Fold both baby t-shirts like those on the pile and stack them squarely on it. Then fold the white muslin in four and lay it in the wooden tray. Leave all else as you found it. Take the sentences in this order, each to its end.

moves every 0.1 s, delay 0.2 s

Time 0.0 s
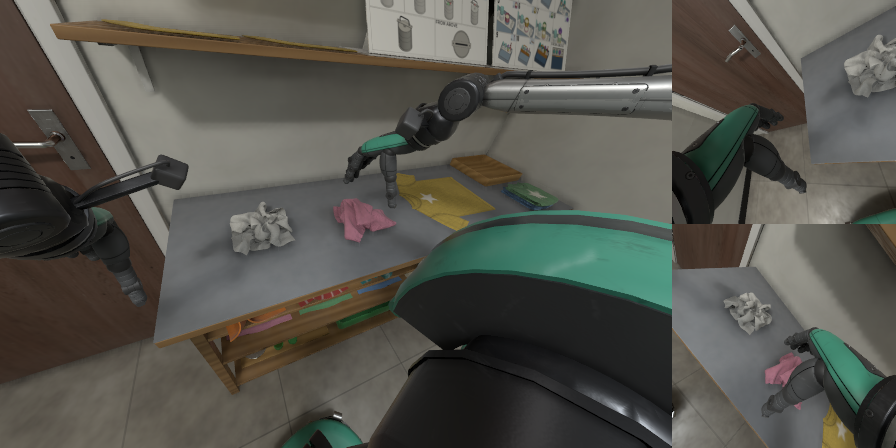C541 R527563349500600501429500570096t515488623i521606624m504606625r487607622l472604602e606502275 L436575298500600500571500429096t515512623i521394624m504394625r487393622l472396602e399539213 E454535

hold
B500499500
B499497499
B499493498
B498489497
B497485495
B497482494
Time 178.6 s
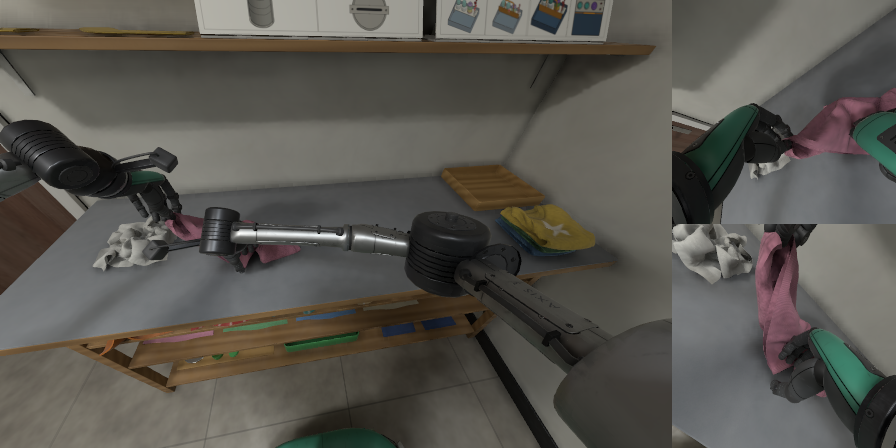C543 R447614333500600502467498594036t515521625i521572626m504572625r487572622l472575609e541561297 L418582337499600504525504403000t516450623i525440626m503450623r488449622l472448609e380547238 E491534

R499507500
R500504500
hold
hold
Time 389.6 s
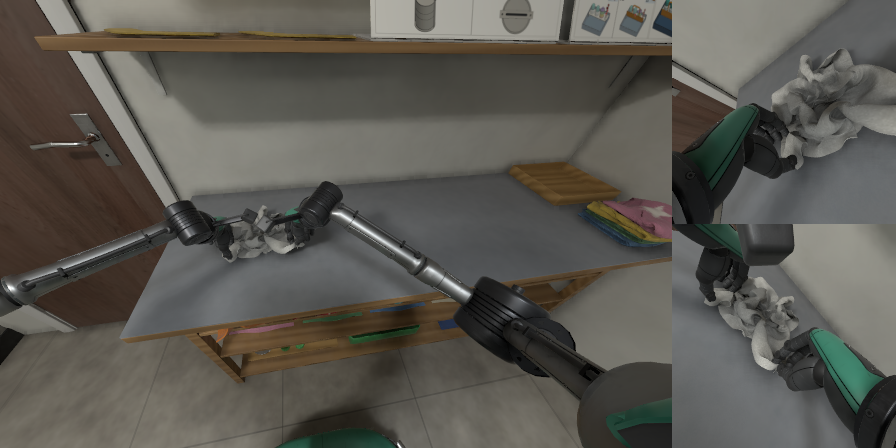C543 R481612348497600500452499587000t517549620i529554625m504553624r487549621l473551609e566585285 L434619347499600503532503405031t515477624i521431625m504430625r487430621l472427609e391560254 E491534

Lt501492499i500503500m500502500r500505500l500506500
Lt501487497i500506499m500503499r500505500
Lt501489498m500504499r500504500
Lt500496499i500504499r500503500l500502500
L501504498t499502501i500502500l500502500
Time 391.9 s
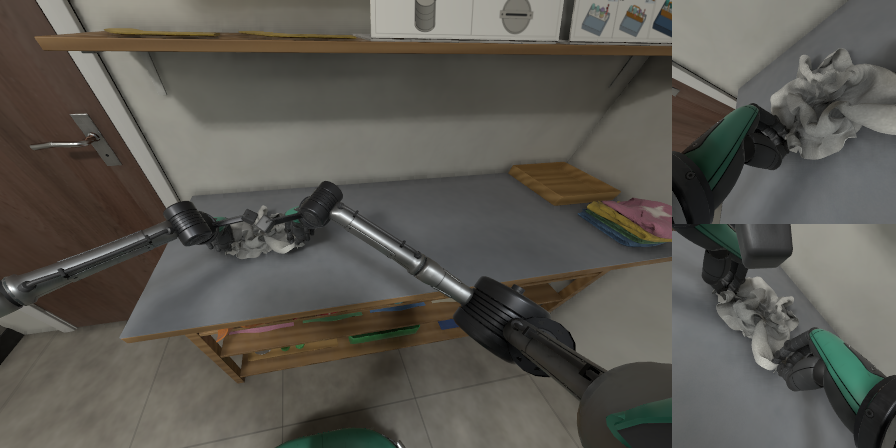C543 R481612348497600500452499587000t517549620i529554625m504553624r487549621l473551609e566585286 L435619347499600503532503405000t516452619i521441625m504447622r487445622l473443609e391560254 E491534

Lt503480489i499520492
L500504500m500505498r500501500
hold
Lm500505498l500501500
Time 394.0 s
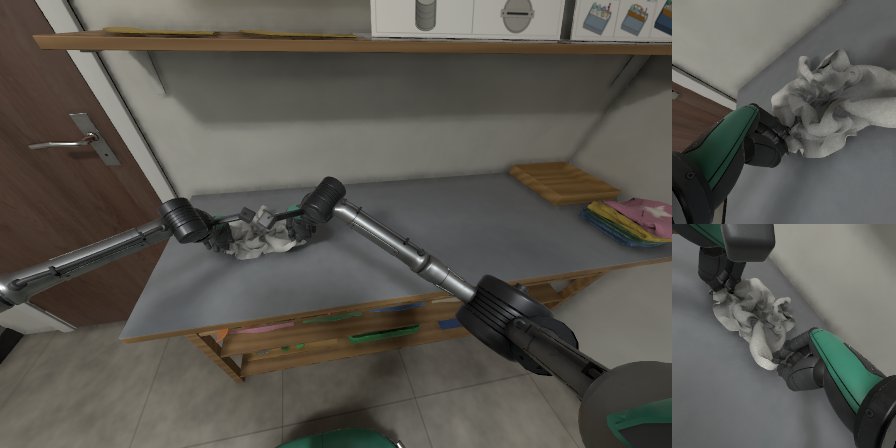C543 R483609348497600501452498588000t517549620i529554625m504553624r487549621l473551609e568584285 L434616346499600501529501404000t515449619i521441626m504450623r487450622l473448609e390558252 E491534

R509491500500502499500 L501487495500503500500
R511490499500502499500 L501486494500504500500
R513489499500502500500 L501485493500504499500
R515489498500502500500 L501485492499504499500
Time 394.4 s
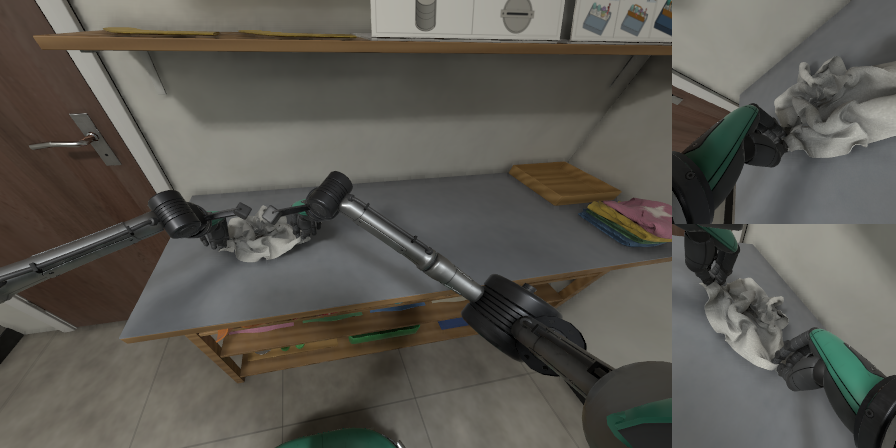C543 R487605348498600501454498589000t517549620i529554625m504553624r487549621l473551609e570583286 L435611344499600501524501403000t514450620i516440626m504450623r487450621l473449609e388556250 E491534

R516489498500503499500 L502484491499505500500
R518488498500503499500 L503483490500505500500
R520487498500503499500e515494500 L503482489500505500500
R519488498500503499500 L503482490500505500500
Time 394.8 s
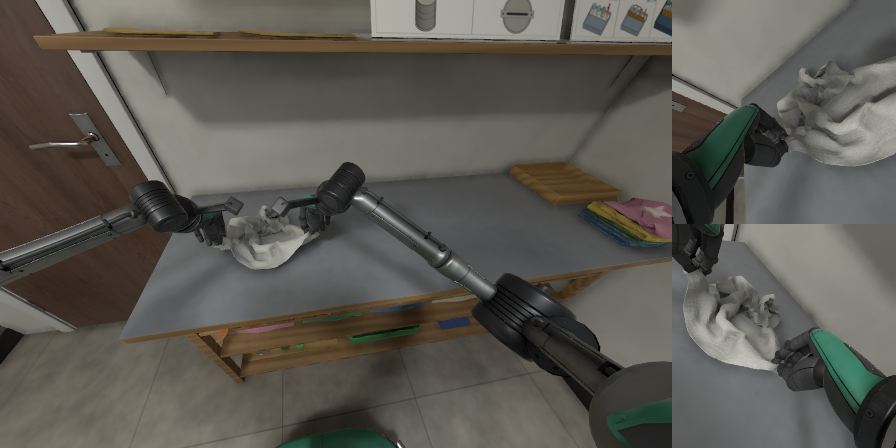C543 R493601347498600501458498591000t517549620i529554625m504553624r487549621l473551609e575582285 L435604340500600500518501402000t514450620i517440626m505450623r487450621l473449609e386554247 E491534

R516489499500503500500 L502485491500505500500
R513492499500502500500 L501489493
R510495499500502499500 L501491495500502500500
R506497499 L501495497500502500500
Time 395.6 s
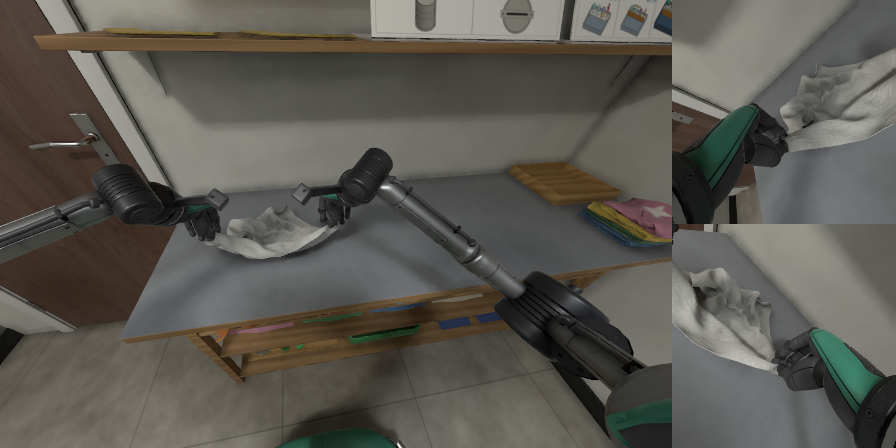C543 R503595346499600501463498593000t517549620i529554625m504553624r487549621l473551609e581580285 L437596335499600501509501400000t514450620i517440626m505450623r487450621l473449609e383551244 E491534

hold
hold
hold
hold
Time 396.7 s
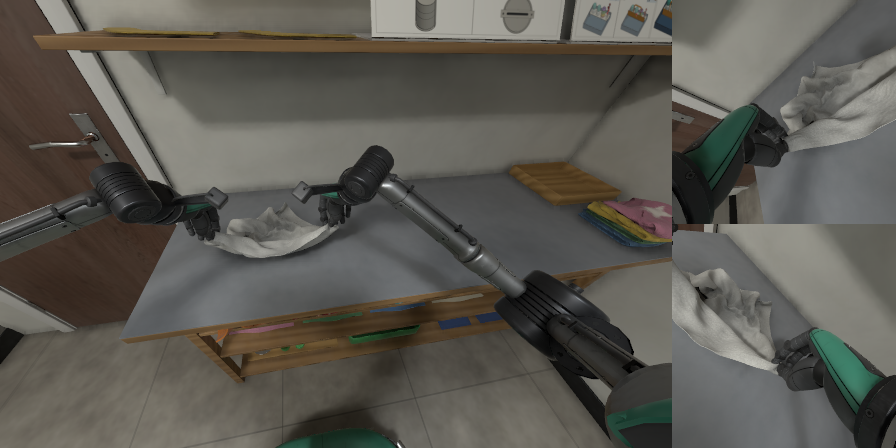C543 R504593346499600501463499593000t517549620i529554625m504553624r487549621l473551609e582580285 L437594334499600501509501400000t514450620i517440626m505450623r487450621l473449609e383550244 E491534

R510480490 L506479490
R510477489 L507476488501502499500
R510478488 L507477487
R510478487500500500500 L506476488500502500500
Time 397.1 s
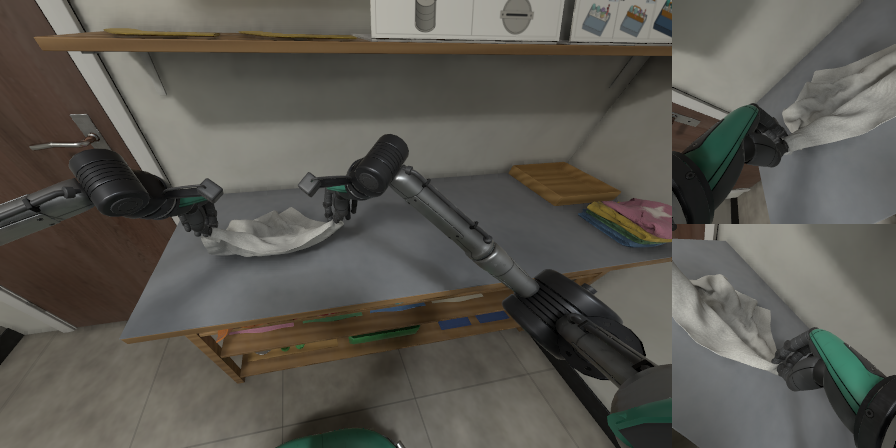C543 R507585342498600502463497593000t517549620i529554625m504553624r487549621l473551609e585578285 L439586330500600502506502400000t514450620i517440626m505450623r487450621l473449609e382547242 E491534

R510477487 L507477487500502500500
R509476487 L507476487
R509476487 L506475486500501500500
R510476486e507488505 L507474485500502500500
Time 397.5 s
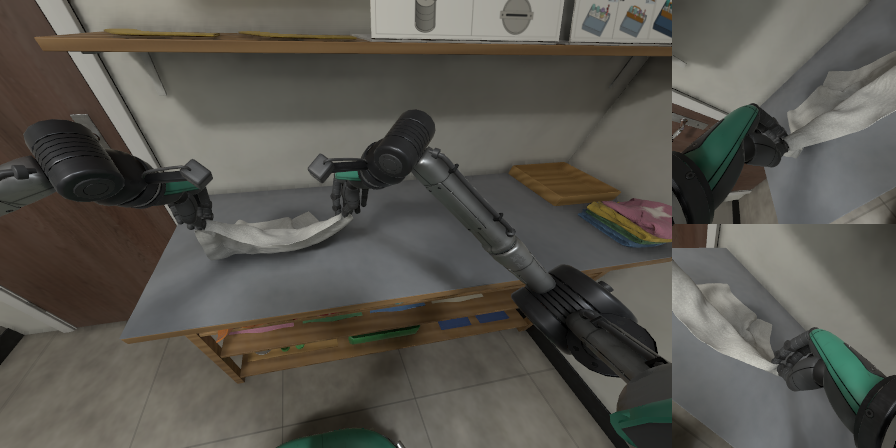C543 R511575336498600503463497593000t517549620i529554625m504553624r487549621l473551609e587575286 L442576325500600503504503400000t514450620i517440626m505450623r487450621l473449609e381544241 E491534

R510475484500501500500e514479506 L507474484
R510474483e518472506 L508473483500501500500
R511473482500501499500e518468505 L508472482500501500500
R511472481e517467503 L508472481499502500500
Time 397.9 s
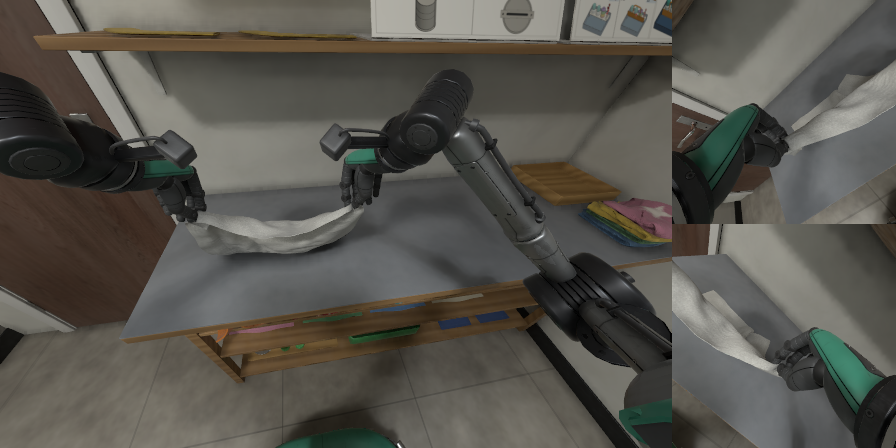C543 R516565330498600503464496593000t517549620i529554625m504553624r487549621l473551609e592567288 L445565318500600503502503400000t514450620i517440626m505450623r487450621l473449609e380540240 E491534

R510473481500501500500e517467501 L508471481
R510474482499502500500e516468500 L508472481500501499500
R510475483e514469499 L507474482500501499500
R508476485e512472497 L505476485e501488502
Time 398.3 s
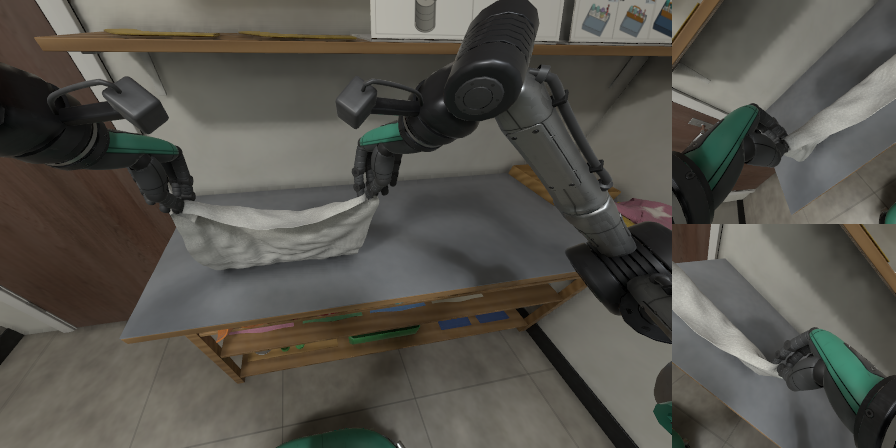C543 R520553322498600504466496594000t517549620i529554625m504553624r487549621l473551609e599553288 L448553310500600503500503400000t514450620i517440626m505450623r487450621l473449609e381536241 E491534

R507478487e510475496 L505478487
R506480488e508477496 L505479488
R506482489e507478495 L504481489
R506482490e508480494 L504482490
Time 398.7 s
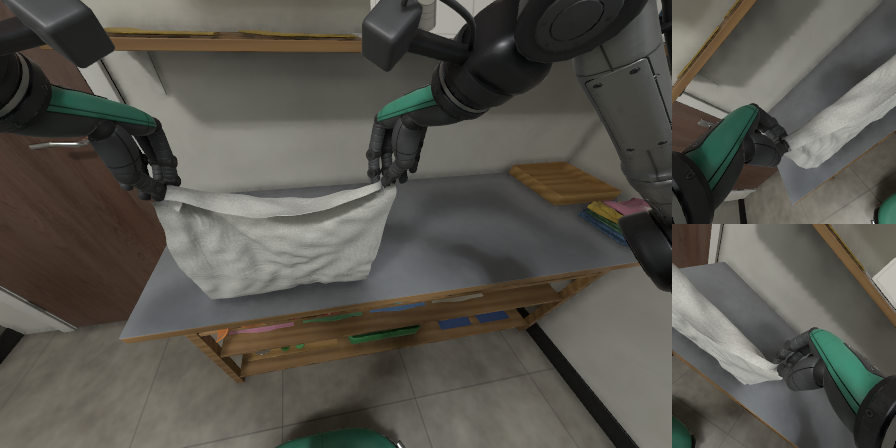C543 R523543316498600503466496594000t517549620i529554625m504553624r487549621l473551609e604542287 L451543303500600504499504400000t514450620i517440626m505450623r487450621l473449609e381532242 E491534

R505482491e507481494 L504483490
R504484491e505483495 L503484491
R504485492e504482494 L503485492
R503488494e503486495 L502488494
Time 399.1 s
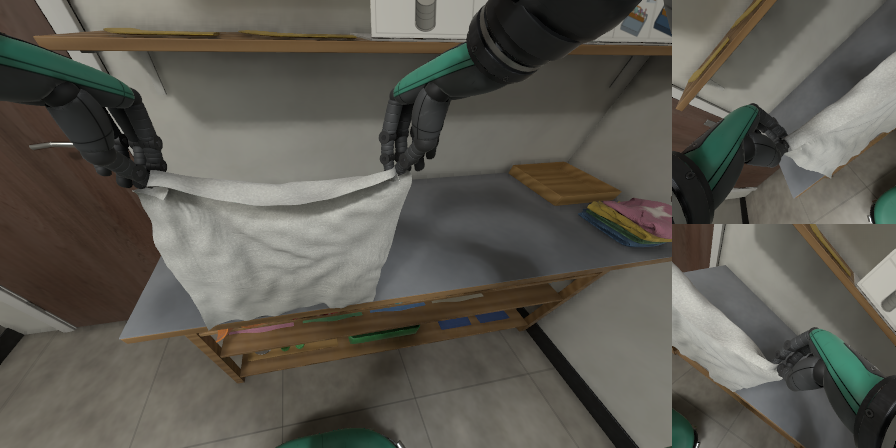C543 R526535311498600503466497594000t517549620i529554625m504553624r487549621l473551609e607533284 L452535299500600503500503400000t514450620i517440626m505450623r487450621l473449609e382528244 E491534

R502491496e502490496 L501491495
R501493497e502492497 L501493497
R501495498e502494497 L501495498
R501498499500501500500e501496498
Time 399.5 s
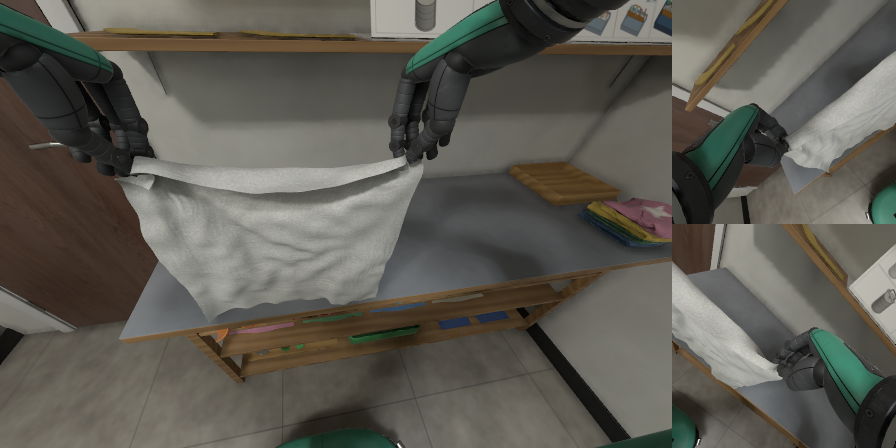C543 R527531309498600503466497594000t517549620i529554625m504553624r487549621l473551609e608529282 L453531296500600503500503400000t514450620i517440626m505450623r487450621l473449609e383527245 E491534

hold
hold
hold
hold
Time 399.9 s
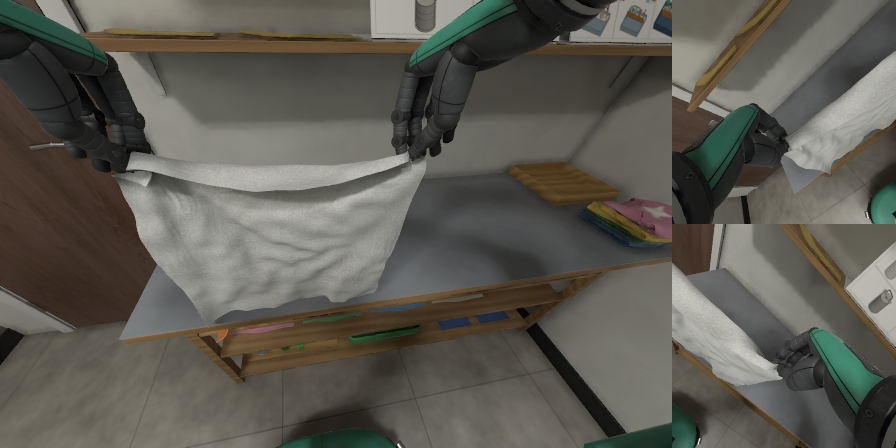C543 R527530308498600503467497594000t517549620i529554625m504553624r487549621l473551609e609527282 L453530296500600503499503400000t514450620i517440626m505450623r487450621l473449609e383526245 E491534

hold
hold
hold
hold
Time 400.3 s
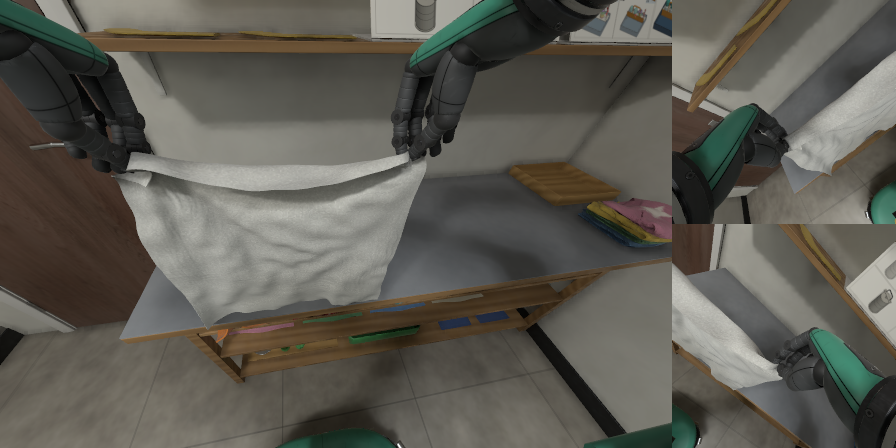C543 R527530308498600503467497594000t517549620i529554625m504553624r487549621l473551609e609527282 L453530296500600503499503400000t514450620i517440626m505450623r487450621l473449609e383526245 E491534

hold
hold
hold
hold
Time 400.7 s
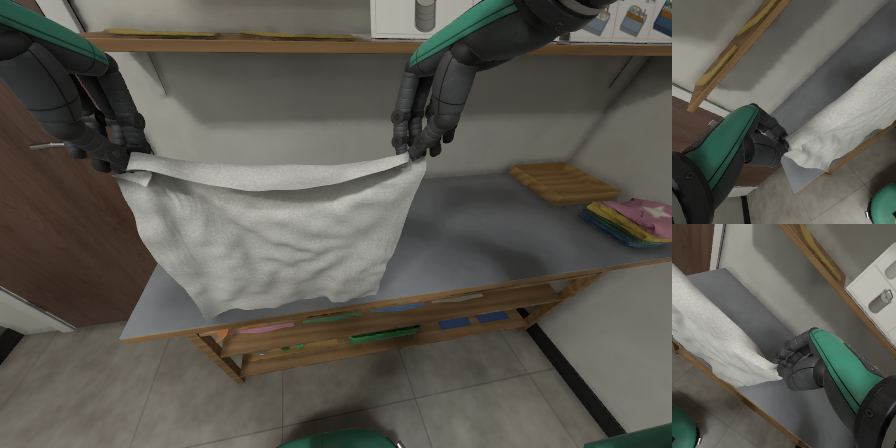C543 R527530308498600503467497594000t517549620i529554625m504553624r487549621l473551609e609527282 L453530296500600503500503400000t514450620i517440626m505450623r487450621l473449609e383526245 E491534

hold
hold
hold
hold
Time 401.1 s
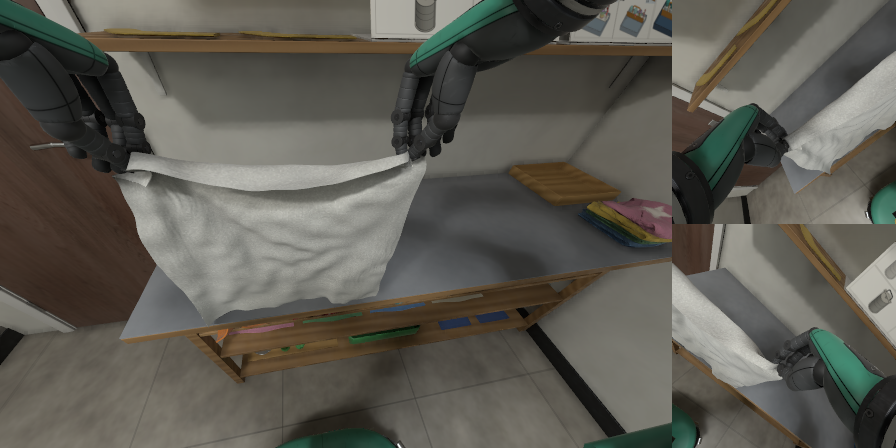C543 R527530308498600503467497594000t517549620i529554625m504553624r487549621l473551609e609527282 L453530296500600503500503400000t514450620i517440626m505450623r487450621l473449609e383526245 E491534

hold
hold
hold
hold
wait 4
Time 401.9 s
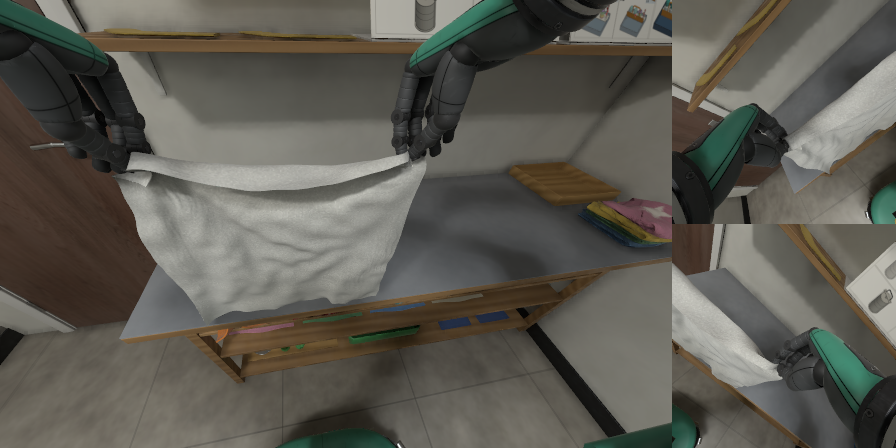C543 R527530308498600503467497594000t517549620i529554625m504553624r487549621l473551609e609527282 L453530296500600503500503400000t514450620i517440626m505450623r487450621l473449609e383526245 E491534

hold
R500504500 L500504499
R500508500 L500508499
R501513499 L500513499
R501517499500500499500 L500518499499501500500
R500522499499500499500 L499522499
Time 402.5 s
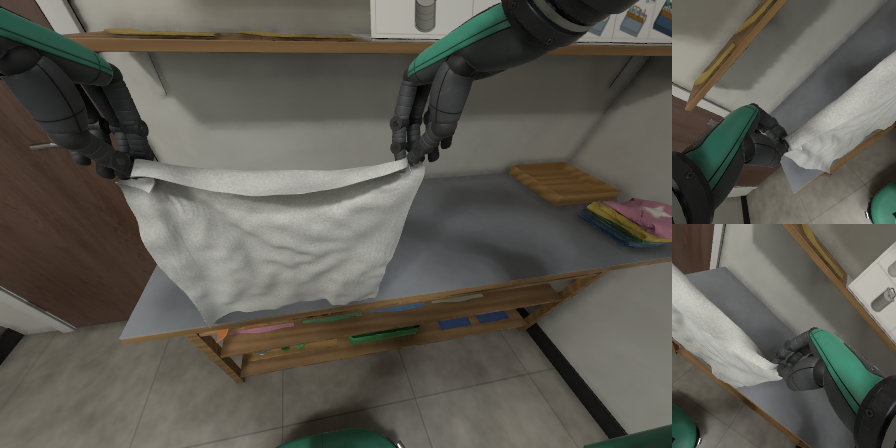C543 R527533308498600503467497594000t517549620i529554625m504553624r487549621l473551609e610529281 L453533296500600503499503400000t514450620i517440626m505450623r487450621l473449609e383528244 E491534

R500525498 L499525499
R501526499 L499526499499500500500
R501526499499500499500 L500526499
R501525500 L500525499499500501500
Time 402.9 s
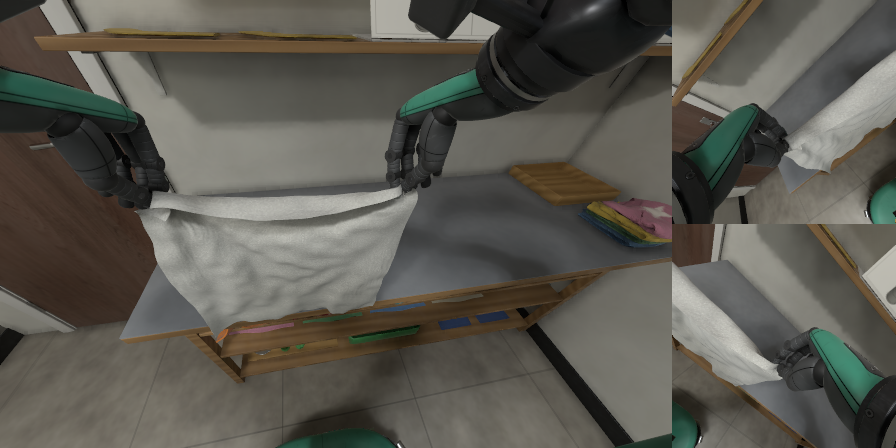C543 R527544308499600502467498594000t517549620i529554625m504553624r487549621l473551609e613533278 L453544296500600502499502400000t514450620i517440626m505450623r487450621l473449609e380532240 E491534

R500524500499500500500 L499525500
R500523501499500500500 L499524502499500500500
R500523503499500499500 L499523503498500500500
R499523509498500499500 L498522508
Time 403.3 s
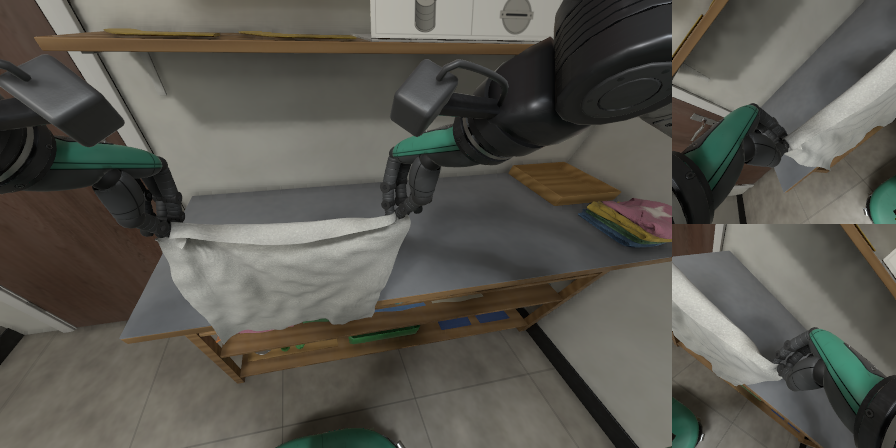C543 R528554308500600500467500594000t517549620i529554625m504553624r487549621l473551609e615537276 L453555296500600500499500400000t514450620i517440626m505450623r487450621l473449609e379536236 E491534

R498522514 L497522514499500500500
R497521519499500500500 L496522520498500500500
R496520523499500500500 L496521523
R496520526498500500500e494506507 L495520525499500500500e503505507
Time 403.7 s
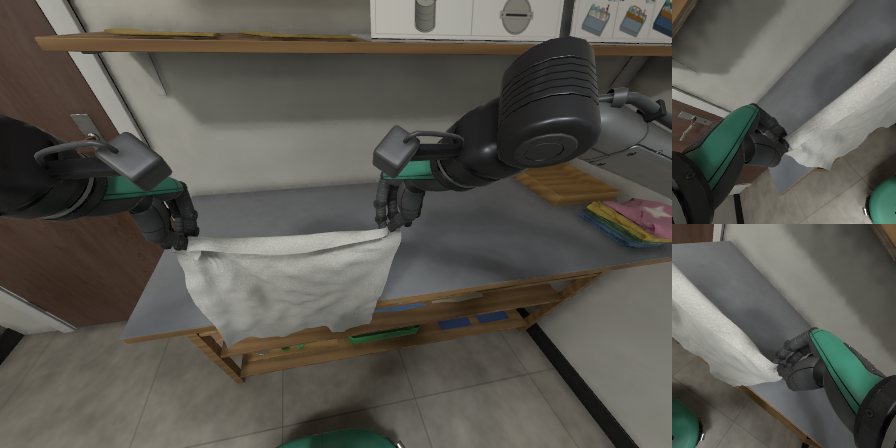C543 R527564314501600498467502594000t517549620i529554625m504553624r487549621l473551609e615541276 L452564301500600497499497400000t514450620i517440626m505450623r487450621l473449609e379539237 E491534

R496520526e493505507 L495520526499500500500
R496518526499500499500 L495519526499500500500
R496518525 L496519525499500500500
R496518524 L496518524499500500500
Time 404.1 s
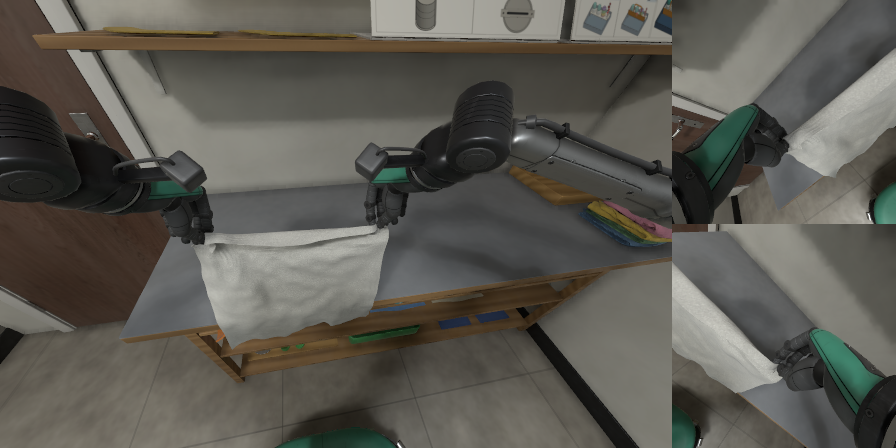C543 R525573325502600495467505594000t517549620i529554625m504553624r487549621l473551609e612544279 L450573312500600495499495400000t514450620i517440626m505450623r487450621l473449609e381542241 E491534

R496518523499500500500 L496517523
R495517524 L496517523500500500500
R495517524 L496517524
R496516525500500500500 L495516526499500500500
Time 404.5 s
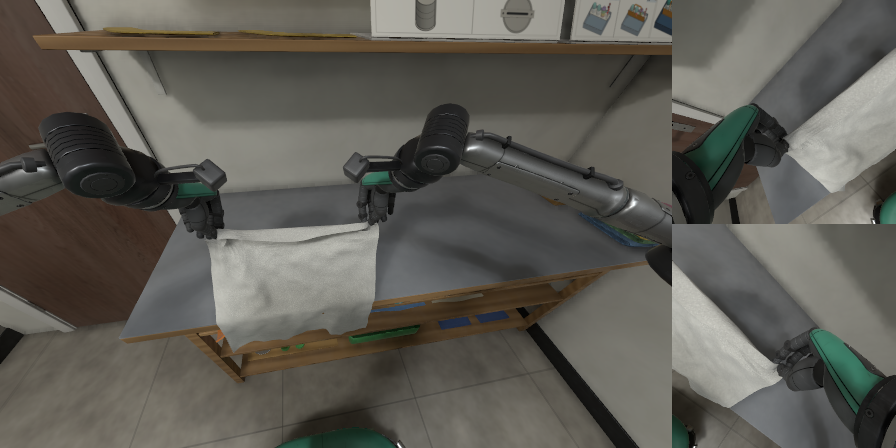C543 R523581335503600493467507594000t517549620i529554625m504553624r487549621l473551609e608547283 L448581323500600493498493400000t514450620i517440626m505450623r487450621l473449609e383545246 E491534

R496515526 L495516526
R496516527500500500500 L495516526
R495515526 L496515526
R496512523500501500500e487502509 L496513523500500500500
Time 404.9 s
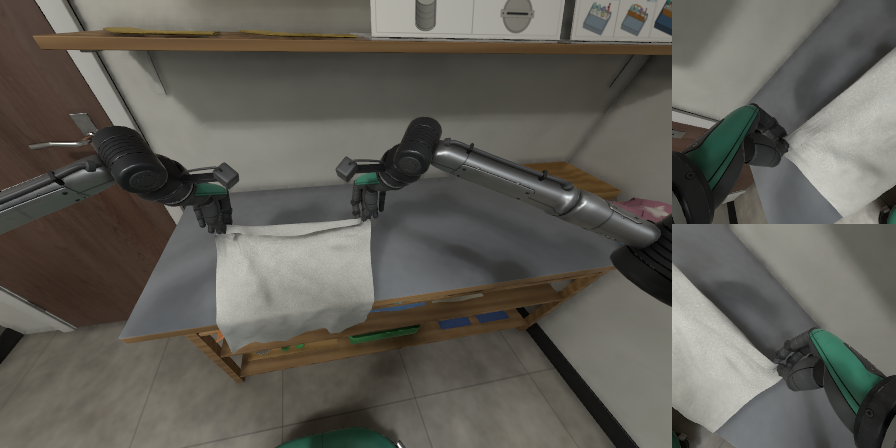C543 R522588347503600493466508594000t517549620i529554625m504553624r487549621l473551609e603551286 L446588334500600492498492400000t514450620i517440626m505450623r487450621l473449609e387549251 E491534

R497510520e490500507 L496510519
R497507515500500500500 L497507514
R498504510 L499505510
R499501505 L499502505
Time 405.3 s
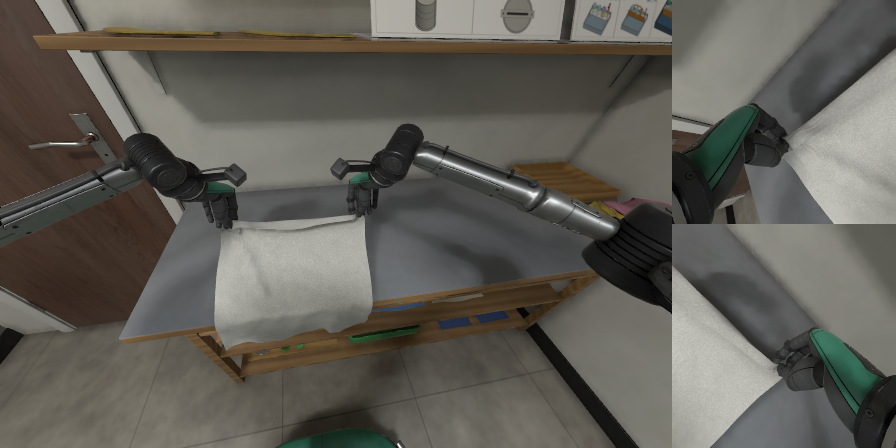C543 R520593355503600492467509594000t517549620i529554625m504553624r487549621l473551609e598552290 L445593343500600491498491400000t514450620i517440626m505450623r487450621l473449609e390551256 E491534

hold
hold
hold
hold
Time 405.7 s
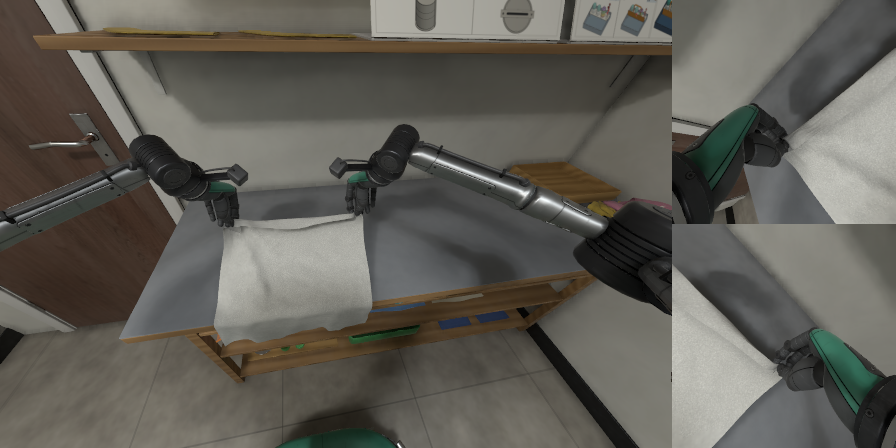C543 R520593357503600492467509594000t517549620i529554625m504553624r487549621l473551609e597552290 L444593344500600492498492400000t514450620i517440626m505450623r487450621l473449609e391551256 E491534

hold
hold
hold
hold
R500500500
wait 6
B503500500
B510500501
B518500501
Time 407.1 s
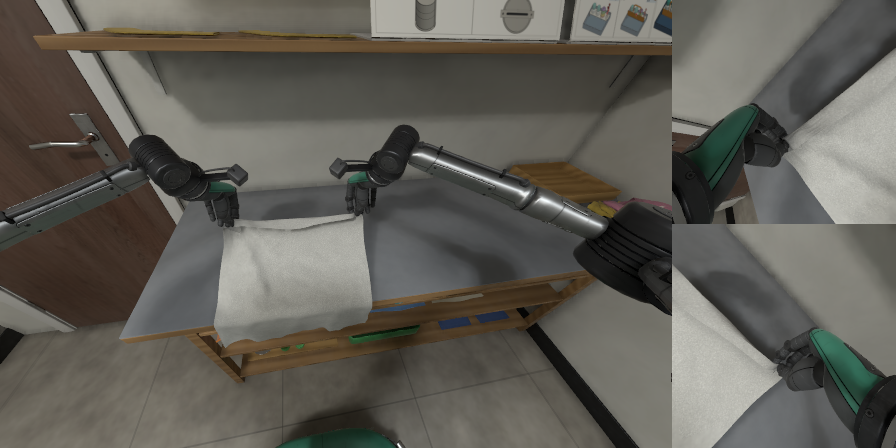C543 R520593357503600492467509594000t517549620i529554625m504553624r487549621l473551609e597552291 L444593344500600492498492400000t514450620i517440626m505450623r487450621l473449609e391551257 E491534

B525500502
R500502503 B530500502
B532500502
B530500502
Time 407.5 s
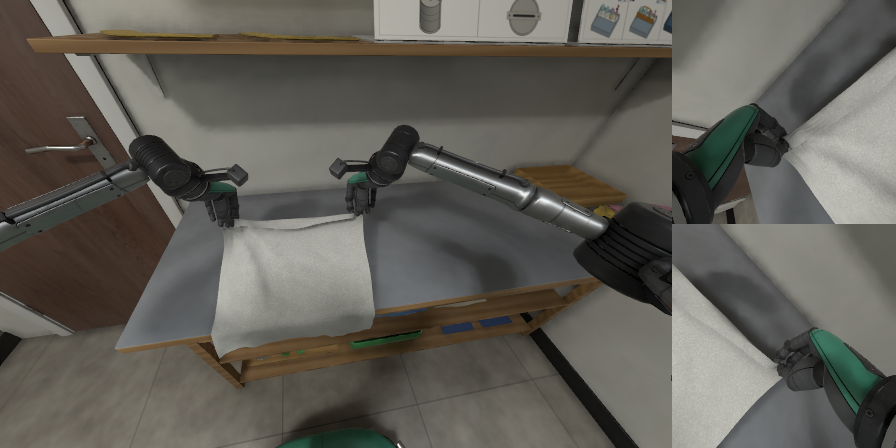C543 R520593357503600492467509594000t517549620i529554625m504553624r487549621l473551609e597552292 L444593344500600492498492400000t514450620i517440626m505450623r487450621l473449609e390551258 E491534

B527500502
B521500502
B513500501
hold
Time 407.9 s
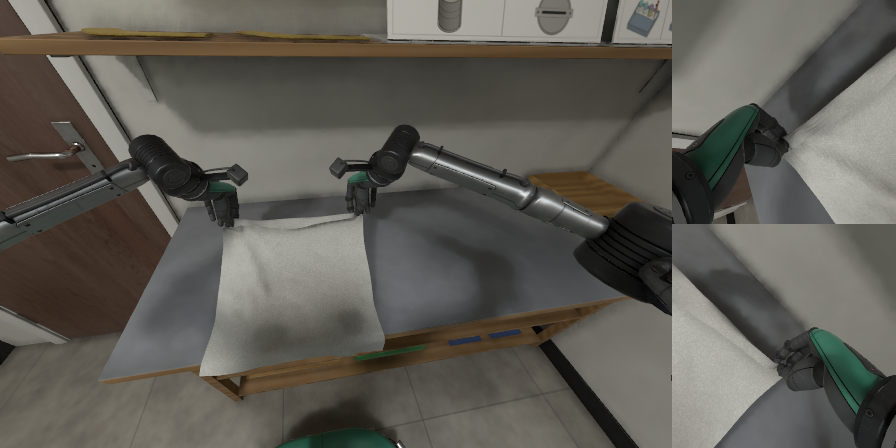C543 R520593357503600492467509594000t517549620i529554625m504553624r487549621l473551609e597552291 L444594344500600491498491400000t514450620i517440626m505450623r487450621l473449609e391551257 E491534

L501498497
hold
hold
hold
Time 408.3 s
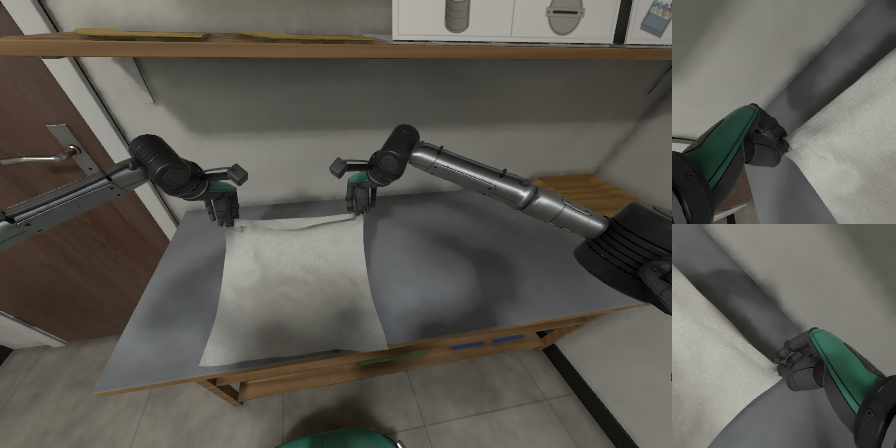C543 R520593357503600492467509594000t517549620i529554625m504553624r487549621l473551609e597552290 L444593344500600492498492400000t514450620i517440626m505450623r487450621l473449609e391551257 E491534

hold
hold
hold
R500502502 L500502502
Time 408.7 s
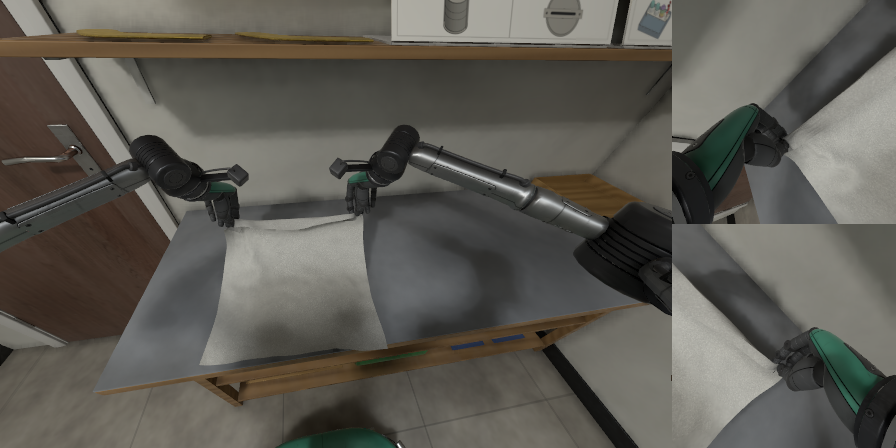C543 R520593357503600492467509594000t517549620i529554625m504553624r487549621l473551609e597552290 L444594344500600492498492400000t514450620i517440626m505450623r487450621l473449609e391551256 E491534

R500506507 L500506507
R500509511 L500509512
R499511513500501500500 L499511515
R499514516 L499514518
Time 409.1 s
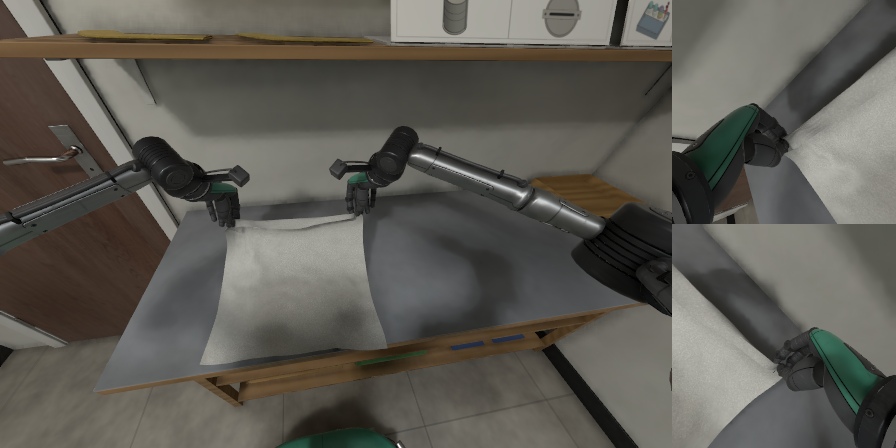C543 R520595359503600492467509594000t517549620i529554625m504553624r487549621l473551609e596553291 L444595346500600492498492400000t514450620i517440626m505450623r487450621l473449609e392552258 E491534

R499516518 L499516520
R499516519 L498516520
R499516519501501501500 L497515519
R498514517 L497514517
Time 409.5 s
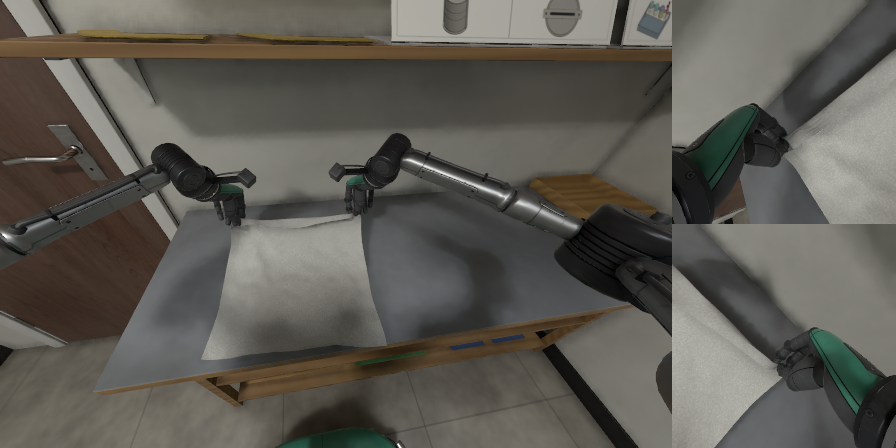C543 R520601366503600491468509594000t517549620i529554625m504553624r487549621l473551609e591555293 L444602354500600491498491400000t514450620i517440626m505450623r487450621l473449609e397555263 E491534

R498513516 L498514516
R498513515 L498513515
R498513515 L497513515
R498512514 L497512514
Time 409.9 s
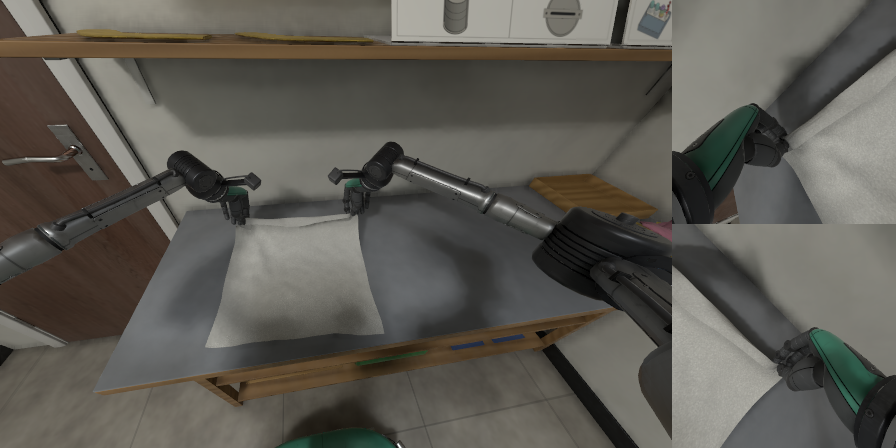C543 R519608374502600492468509594000t517549620i529554625m504553624r487549621l473551609e585557295 L443608362500600491498491400000t514450620i517440626m505450623r487450621l473449609e402557267 E491534

R498511513 L498511513
R498509511 L498509511
R499507509 L498508508
R500505506 L499505505
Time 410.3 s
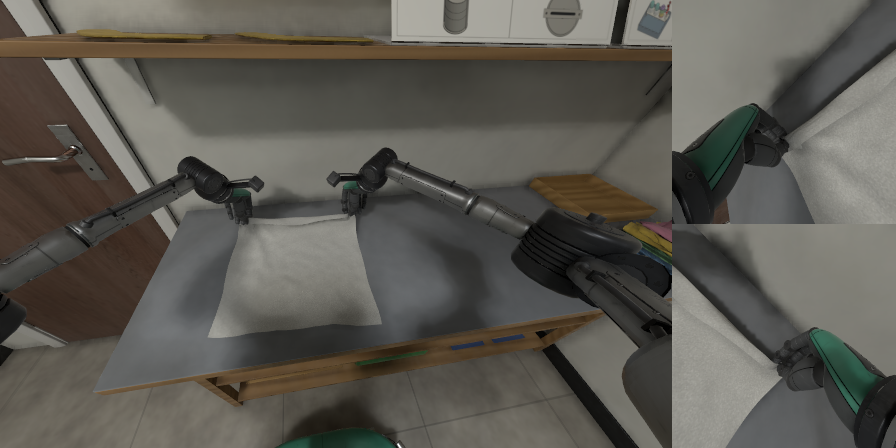C543 R518613379502600492468509594000t517549620i529554625m504553624r487549621l473551609e580559296 L442613368500600491498491400000t514450620i517440626m505450623r487450621l473449609e407558270 E491534

R499503504 L499503503
R500501502 L499501502
hold
hold
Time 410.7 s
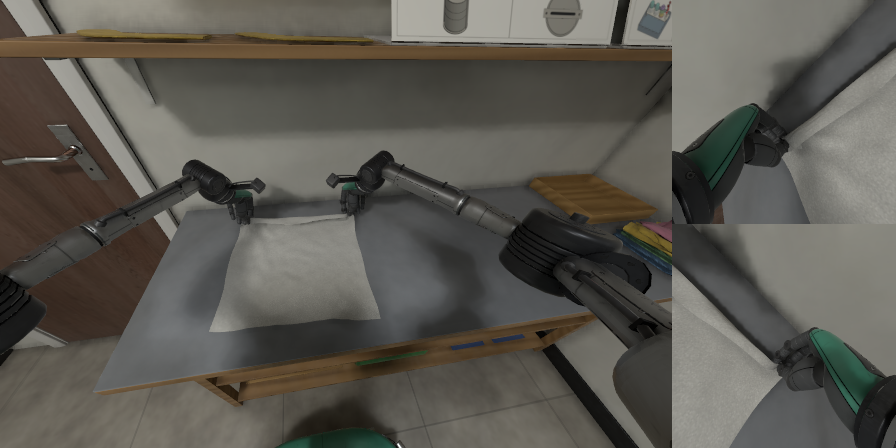C543 R517615382502600492468508594000t517549620i529554625m504553624r487549621l473551609e578559297 L441616370500600491498491400000t514450620i517440626m505450623r487450621l473449609e409559271 E491534

hold
R500500500
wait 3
Lt505479488i503523490
Lt504487493i503520492m500500499r500497501l499496501
L500500500t501506501i502505497m499492501r500492500l498489501
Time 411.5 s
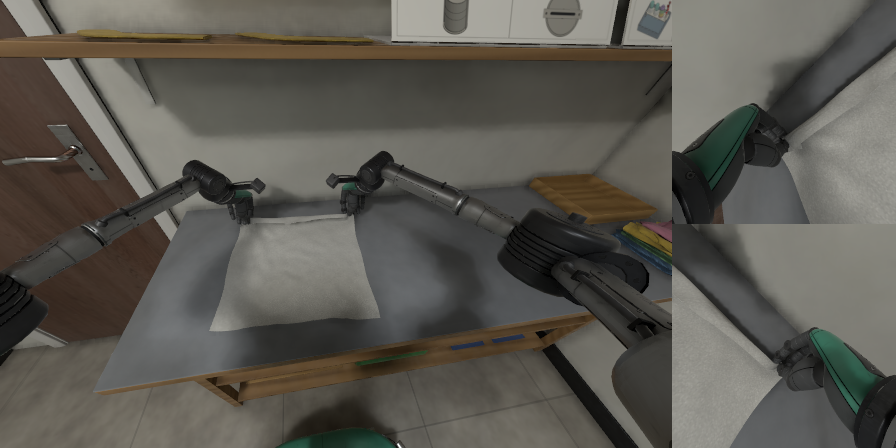C543 R518616382502600492468508594000t517549620i529554625m504553624r487549621l473551609e578560297 L441616370500600492498492400000t515450620i518440626m505451623r487450621l473449609e409559271 E491534

Lt498524505i499492499m499485503r500481500l499481501
Lt498529505i499489499m499481503r500484500l500485500
Lt499528504i500487500m500486502r500490500l501490500
Lt500512501i500494500m500491500r500493500l501494499
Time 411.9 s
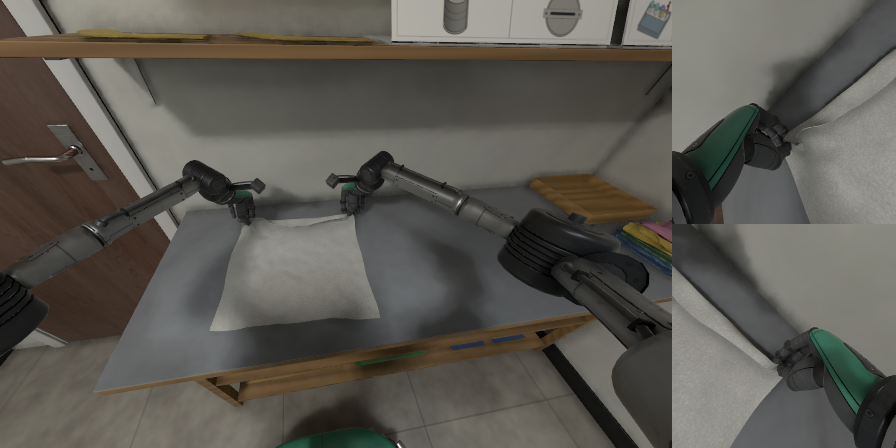C543 R518616382502600492468508594000t517549620i529554625m504553624r487549621l473551609e578560297 L441616370500600492498492400016t515467624i521435625m504438625r487435622l471433610e409559271 E491534

Lt500502500
Li500501500
Lr500499500
hold
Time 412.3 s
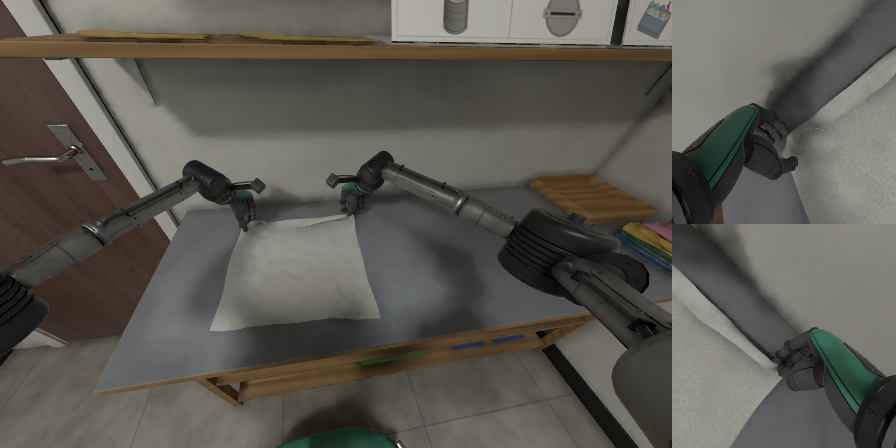C543 R518616382502600492468508594000t517549620i529554625m504553624r487549621l473551609e578560297 L441616370500600492498492400034t515477624i521429625m504429625r487428622l472427609e409559271 E491534

hold
L500500500
L500501500
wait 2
L499500500
L499500501500499500500
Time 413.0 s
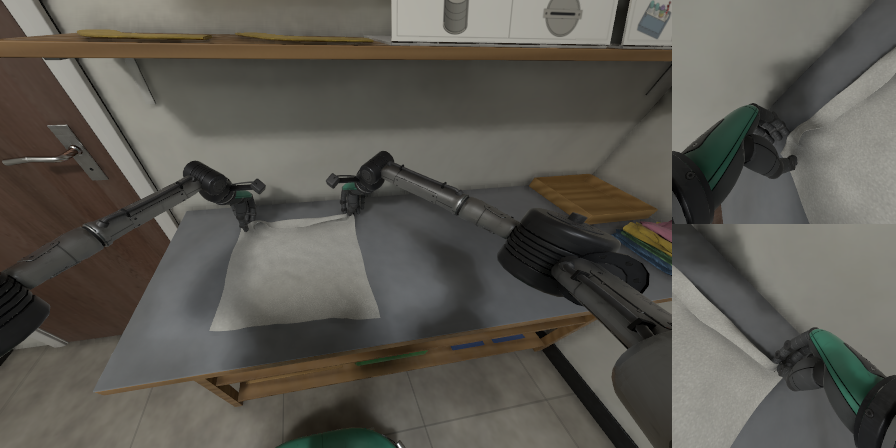C543 R518616382502600492468508594000t517549620i529554625m504553624r487549621l473551609e578560297 L441616371500600492498492400034t515477624i521429625m504429625r487428622l472427609e409559271 E491534

L499500501
L498498502500499500500
L496497503500498500500
L496496504500497500500
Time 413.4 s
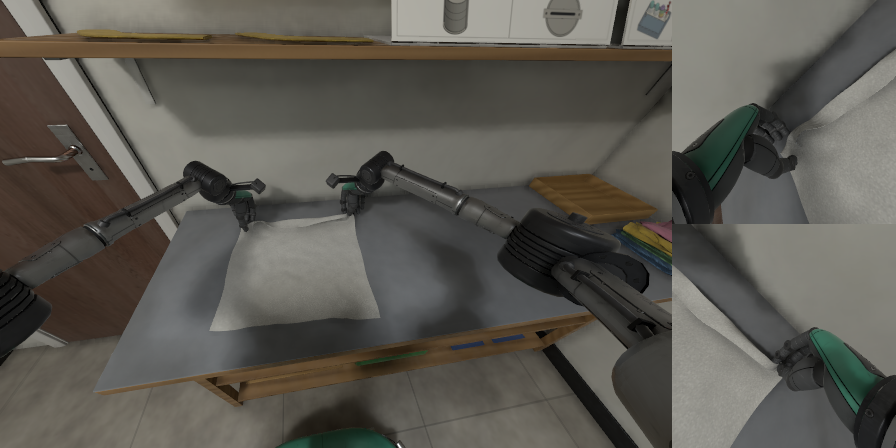C543 R518616382502600492468508594000t517549620i529554625m504553624r487549621l473551609e578560297 L441616371500600491499491400034t515477624i521429625m504429625r487428622l472427609e410559271 E491534

L495494504500497500500
L495492504500496500500
L496490503501496500500
L496488502502496500500e496492500
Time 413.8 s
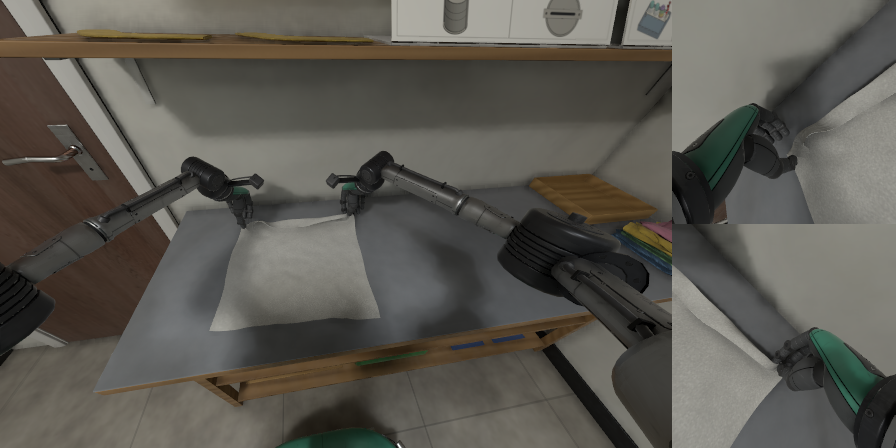C543 R518616382502600492468508594000t517549620i529554625m504553624r487549621l473551609e578560297 L439614373500600491504491400034t515477624i521429625m504429625r487428622l472427609e410558272 E491534

L496486501502495500500
L496486500502495500500
L497487500502496501500
L498490500502497501500
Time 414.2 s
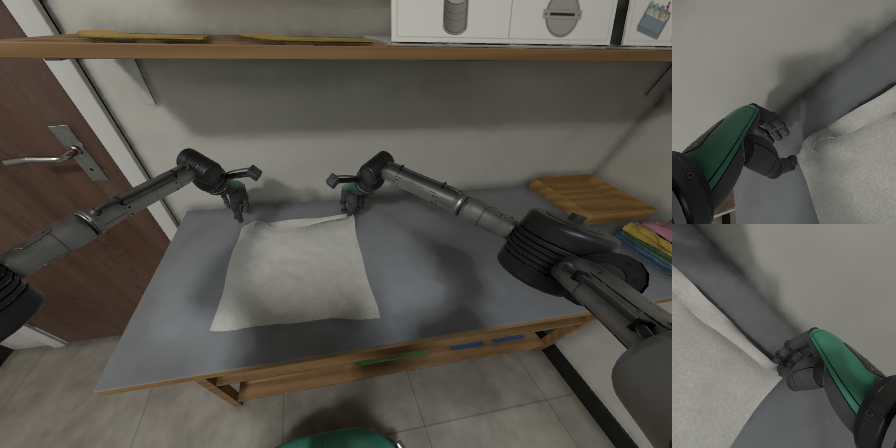C543 R518616382502600492468508594000t517549620i529554625m504553624r487549621l473551609e578560297 L437609374501600494511494401034t515477624i521429625m504429625r487428622l472427609e409555272 E491534

L499493499502498500500
L499496499
L499498500500499500500
hold
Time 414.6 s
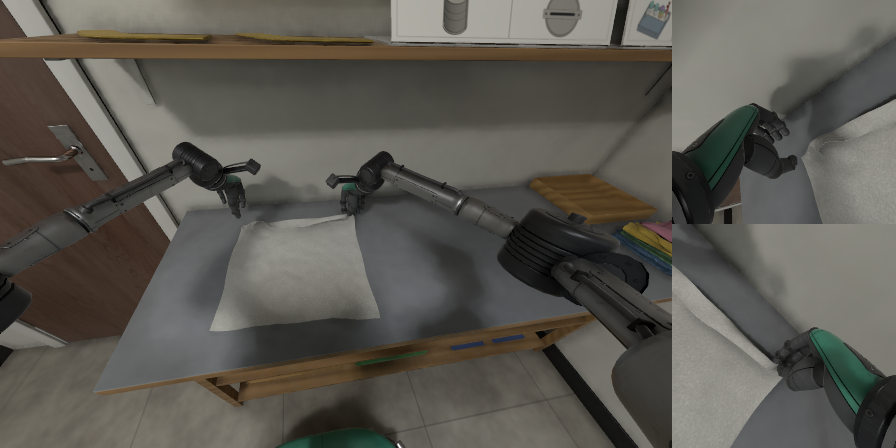C543 R518616382502600492468508594000t517549620i529554625m504553624r487549621l473551609e578560297 L436605374501600497515497401034t515477624i521429625m504429625r487428622l472427609e407555271 E491534

hold
L503500498500499500500
L506500497500496499500
L510500495500494499500
